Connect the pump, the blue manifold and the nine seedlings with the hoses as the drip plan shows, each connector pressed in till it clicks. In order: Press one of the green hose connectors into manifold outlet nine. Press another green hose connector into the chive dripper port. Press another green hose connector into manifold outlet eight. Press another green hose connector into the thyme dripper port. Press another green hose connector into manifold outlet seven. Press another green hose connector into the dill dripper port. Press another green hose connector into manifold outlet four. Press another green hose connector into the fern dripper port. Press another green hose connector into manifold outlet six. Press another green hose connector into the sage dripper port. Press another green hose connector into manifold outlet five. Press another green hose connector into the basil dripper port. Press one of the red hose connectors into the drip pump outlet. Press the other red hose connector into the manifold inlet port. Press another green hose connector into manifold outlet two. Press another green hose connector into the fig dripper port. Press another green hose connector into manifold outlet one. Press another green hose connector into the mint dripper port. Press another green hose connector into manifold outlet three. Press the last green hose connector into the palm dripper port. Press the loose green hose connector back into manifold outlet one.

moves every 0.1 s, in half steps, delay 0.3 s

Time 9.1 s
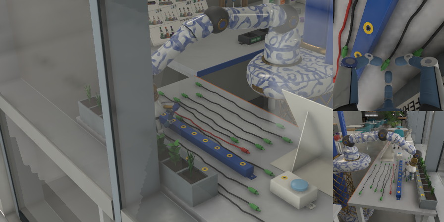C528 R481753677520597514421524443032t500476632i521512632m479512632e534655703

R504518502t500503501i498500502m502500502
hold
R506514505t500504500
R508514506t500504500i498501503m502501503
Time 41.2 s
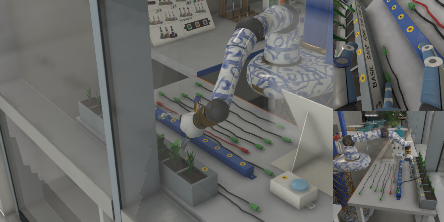C528 R496739650449564557566572478142t500418646i571541647m428541647e561657676

R516506514m502503500
R520504518
R526502521m502505499
R528502522m502506499
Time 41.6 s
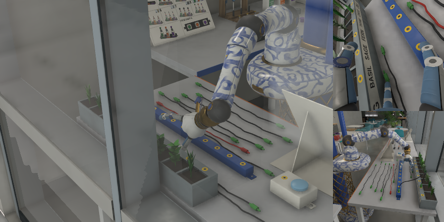C528 R497740651449564557565572477142t500418646i571541647m428538647e561655676

R526502521m502507499e499480506
R521502516
R515500511m502507499
R507490503
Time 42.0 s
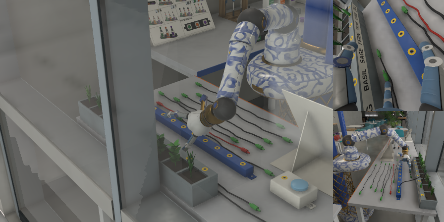C528 R502741655449564557565572477142t500418646i571541647m429538647e563650677

R500480500
R498484499m500504499
Rm499501500
R500498500m498497501
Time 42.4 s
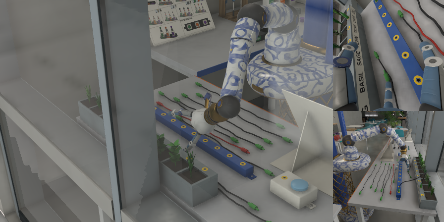C528 R505740657449564557565572477142t500418646i571541647m430540647e563646678

Rm498496501
hold
hold
hold
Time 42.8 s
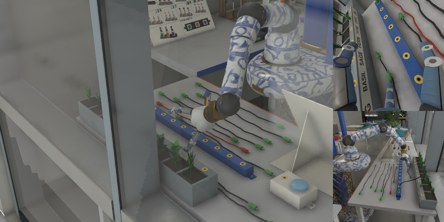C528 R505738657449564557566572478142t500418646i571541647m430545646e563646678

hold
R488488508t500504500i497499500m502498500
R475476517501500498500t500509500i492496500m507495500
R459472527498500495500t500512500i490494500m510494500
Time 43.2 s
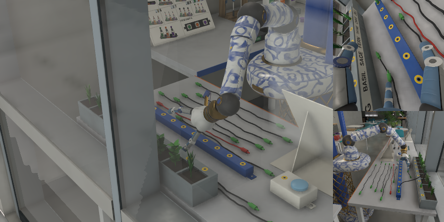C528 R505738657449564557566572478142t500418646i571541647m429541647e563646678

R450476532498500490500t500510500i491495499m509495499
R444488536497500488500t500501501i497498501m504498501
R444498536497500488500t500513503i481489503m519489503
R444504536497498488500t500498500i498499500m502499500
